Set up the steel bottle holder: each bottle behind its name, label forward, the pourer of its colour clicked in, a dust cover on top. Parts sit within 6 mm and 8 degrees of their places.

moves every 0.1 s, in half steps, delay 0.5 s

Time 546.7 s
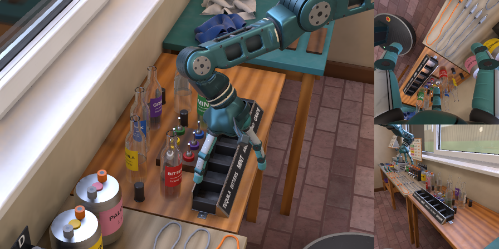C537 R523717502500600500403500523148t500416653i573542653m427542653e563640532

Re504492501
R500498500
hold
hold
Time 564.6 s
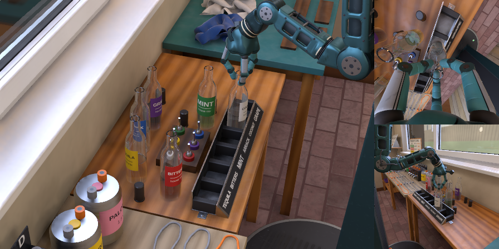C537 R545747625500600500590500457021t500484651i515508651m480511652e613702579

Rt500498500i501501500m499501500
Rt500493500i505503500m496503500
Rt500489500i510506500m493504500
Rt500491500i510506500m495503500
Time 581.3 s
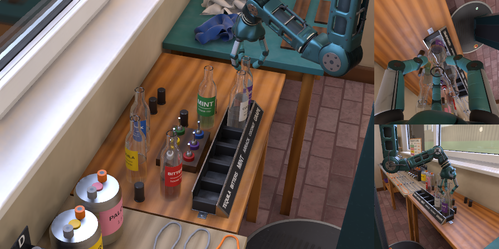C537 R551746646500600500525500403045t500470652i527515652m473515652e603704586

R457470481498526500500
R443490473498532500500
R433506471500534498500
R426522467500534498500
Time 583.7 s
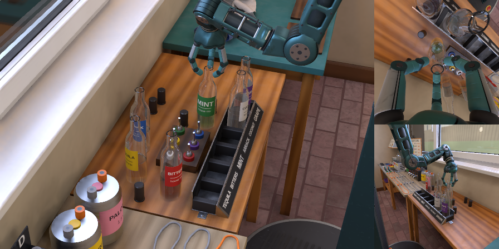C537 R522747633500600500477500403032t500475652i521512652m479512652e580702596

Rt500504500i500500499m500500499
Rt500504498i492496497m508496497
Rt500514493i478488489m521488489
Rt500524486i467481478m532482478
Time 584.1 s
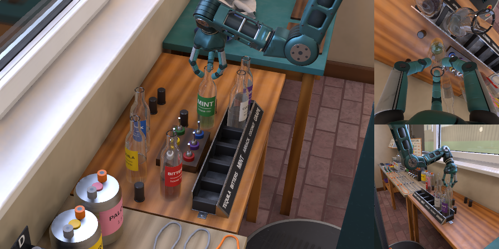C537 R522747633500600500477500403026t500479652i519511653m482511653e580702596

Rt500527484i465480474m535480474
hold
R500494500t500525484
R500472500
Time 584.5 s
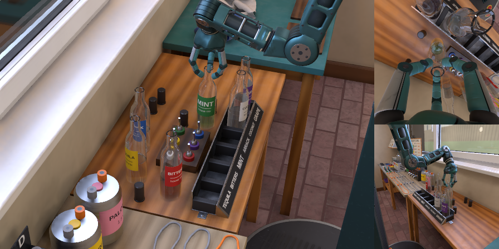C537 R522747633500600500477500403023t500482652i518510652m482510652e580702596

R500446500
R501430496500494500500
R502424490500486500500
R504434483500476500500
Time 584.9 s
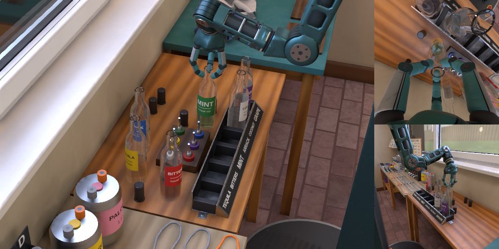C537 R522747633500600500477500403020t500484651i517510652m483510652e580702596

R505450479500468500500
R506464475500464500500
R507472473500462500500t500524485i465481473m535481474
R507478471498462500500i465481473m535481474
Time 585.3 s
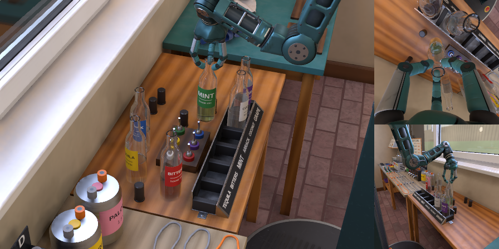C537 R523736632500600500481500402020t500484651i517510652m483510652e578702596

R508484469498462500500i465481473m535482474
R507488465500464500500i465481473m535482474
R508492461500464500500i465481473m535482474
R510496459500462500500i465481473m535482474
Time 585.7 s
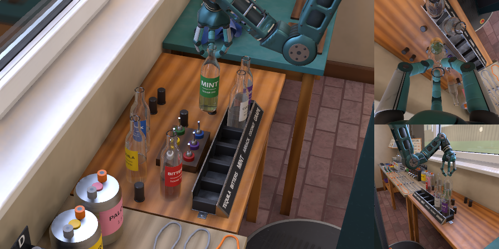C537 R524725626500600500509501400020t500484651i517510652m483510652e580702595

R511500457500462500500i465482473m535482474
R509500455500464500500i465482473m535482474
R509500455498464500500i465482473m535482474
R511502457498462501500i464482473m535482474
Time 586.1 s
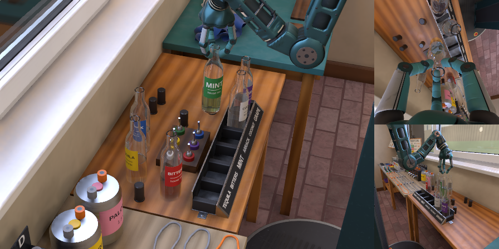C537 R525723620500600500533500406020t500484651i517510652m483510652e585703592

R511502457498462501500i464482473m535482474
R509500457500462500500i464482473m535482474
R509500457500464500500i464482473m535482474
R509502457498464500500i464482473m535483474
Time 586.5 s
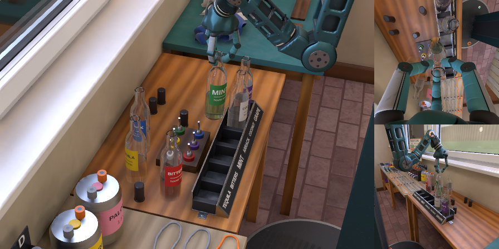C537 R527723610500600501558500419020t500484651i517510652m483510652e592704590

R511504457498462500500i464482473m535483474
R509502457500462502500i464482473m536483474
R511502457500464502500i464482473m536483474
R509502463498472500500i464482473m536483474
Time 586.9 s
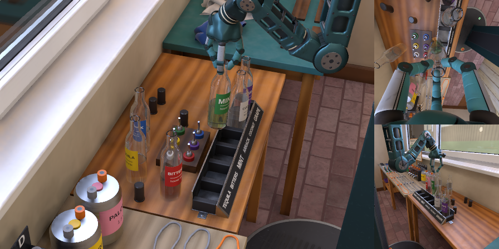C537 R529724601500600501579500439020t500484651i517510652m483510652e598704590

R506500475498480500500i464482473m536483474
R502498486498488500500i464483473m536483474
Ri464483473m536483474
R500498500t500524486i464483473m536483474
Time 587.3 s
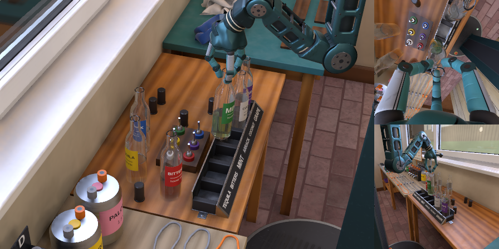C537 R531725591500600501593500464020t500484651i517510652m483510652e603704590

Ri464483473m536483474
Ri464483473m536483474
Ri464483474m536484474
Ri464483473m536484474
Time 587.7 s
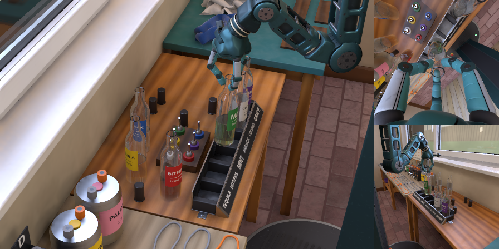C537 R532725586500600500597500477020t500484651i517510652m483510652e604704591

Ri464483473m536484474
Ri463483473m536484474
Ri463483473m536484474
R502500500t500523486i463483473m536484474
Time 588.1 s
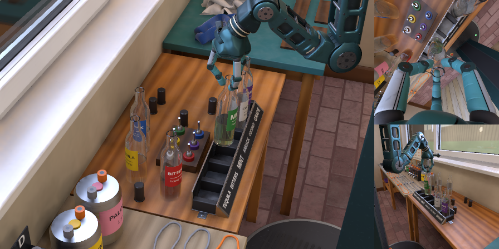C537 R532726586500600499597500477020t500484651i517510652m483510652e604704591

R503512503i463483473m536484474
R503530505i463483473m536484474
R501552504i463483473m536484474
R501566502i463483473m536484474
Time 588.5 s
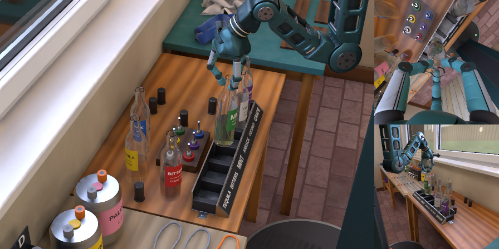C537 R532726586500600499597500477020t500484651i517510652m483510652e604704591

R502564500i463483473m537484474
R502552500i463483472m537484473
R500536500i463483472m537484473
R500522500i463483472m537484473
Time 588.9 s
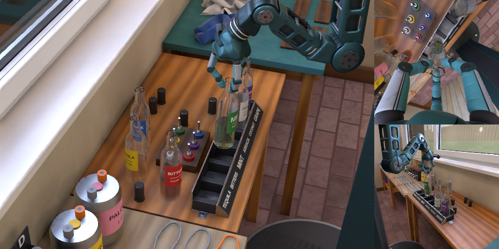C537 R533733587501600500597499477020t500484651i517510652m483510652e608704591

R500510500i463483472m537484473
Ri463483472m537484473
R502500500i463483472m537484473
Ri463483472m537484473
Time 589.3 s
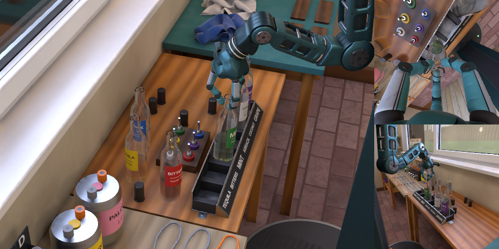C537 R533744587501600499597499477020t500484651i517510652m483510652e613703592

R502502500t500518490i471486481m529487481
Rt500506497i489495495m511495495
R500500500t500499500i501500500m500500501
Rt500499500m499501500
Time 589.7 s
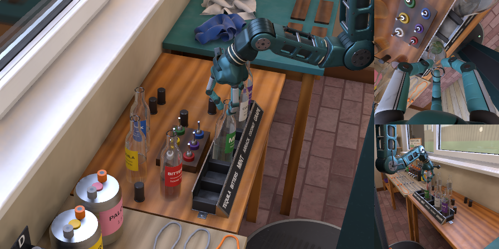C537 R533746587500600499597500477020t500484651i517510652m483510652e614703592

Rt500499500i501501500m499501500
Rt500498499i501501499m499501499
Rt500494500i504503500m496502500
Rt500488501i509505500m491505500
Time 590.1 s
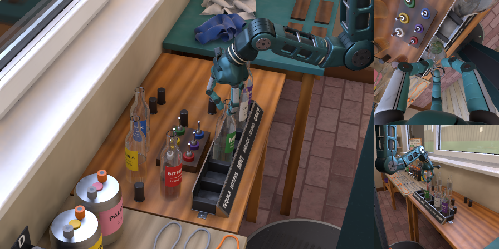C537 R533746587500600499597500477022t500483652i518510652m482510652e614703592

Rt500487501i507504500m493504500
Rt500492500i504502500m496502500
Rt500499500
R500496500
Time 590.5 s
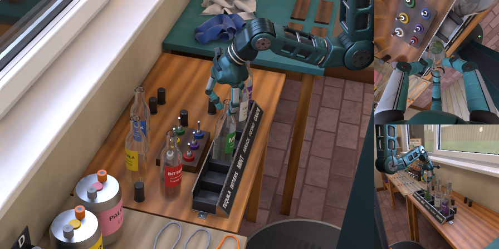C537 R533746587500600499597500477028t500479651i520511652m480512652e614703592

R500474500
R498450500
R491438494500504500500
R482436483500510500500
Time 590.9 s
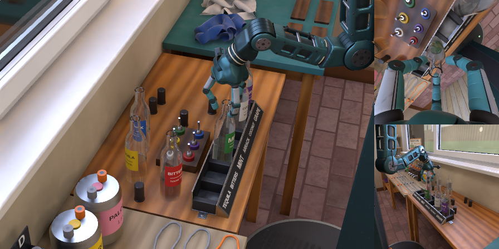C537 R533746587500600499597500477045t500468652i526515652m474515652e614703592

R465448468500516498500
R447464456500522498500
R432480441500526500500
R425496431500524500500
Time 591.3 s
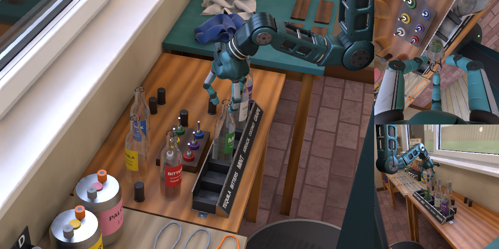C537 R533739587500600499597500476044t500470652i526515652m474515652e610703592

R421512428500520500500
R421522430500518500500
R424530433500518500500
R428532436500518502500
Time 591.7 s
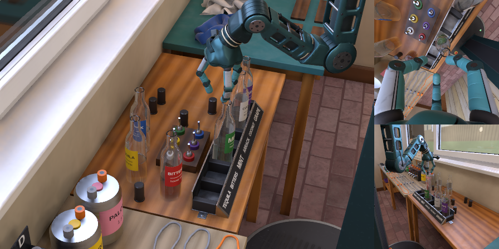C537 R521729577500600500592500461044t500470652i526515652m474515652e592704588

R441528448500514502500
R458520462500510502500
R480510481
R495502497
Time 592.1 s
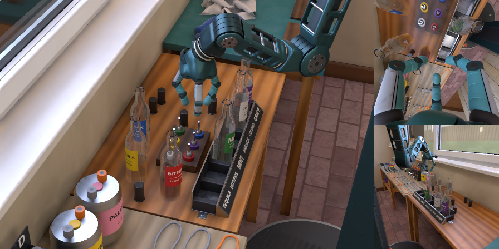C537 R506732564501600500586500449044t500470652i526515652m474515652e574700579

hold
hold
R500500500
hold
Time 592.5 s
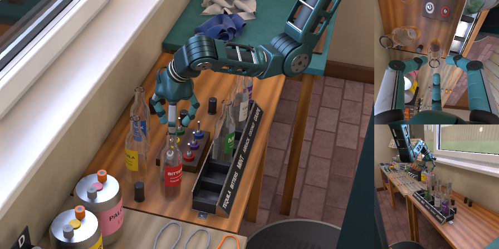C537 R495738553500600500580500441044t500470652i526515652m474515652e565696573

hold
hold
hold
R500518500t500505500i496498500m504498500
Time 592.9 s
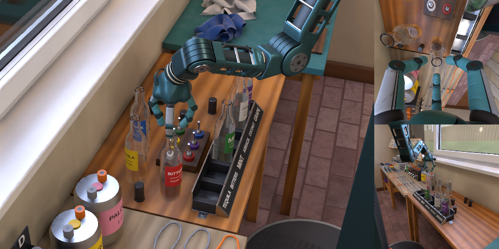C537 R495738554500600500581500441044t500470652i526515652m474515652e566696573

R498538500
R498544500t500505500i496498500m504498500
R500538500t500505500i496498500m504497500
R500524500t500505500i496498500m504498500
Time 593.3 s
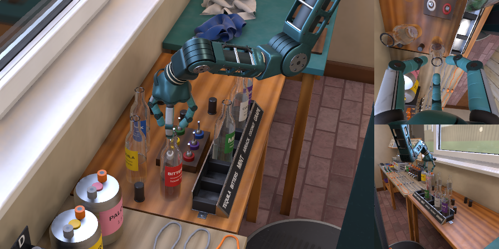C537 R494738553500600500581500441044t500470652i526515652m474515652e566696573

Rt500505500i496498500m504497500
Rt500505500i496498500m504497500
Rt500505500i496498500m504497500
Rt500499500i499500500m505497500
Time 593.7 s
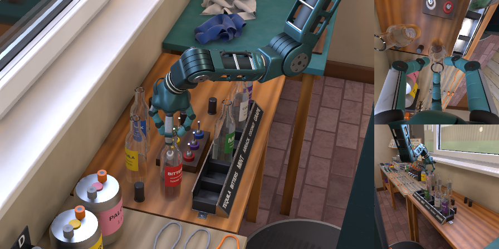C537 R494747553500600500581500441032t500477652i522512652m479512653e567697573

Rt500506497i492495496m508496496
Rt500517491i479488487m520488487
Rt500522488i474485483m524486483
Rt500520489i475486484
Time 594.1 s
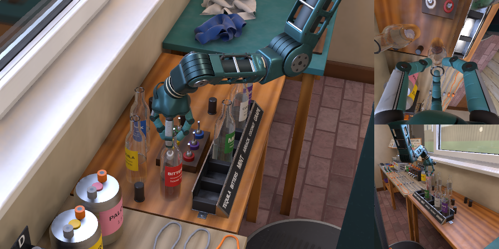C537 R494747553500600500581500441025t500481653i519511653m482510653e567697573

Rt500520490i476486485m523487485
hold
hold
R500496500
hold
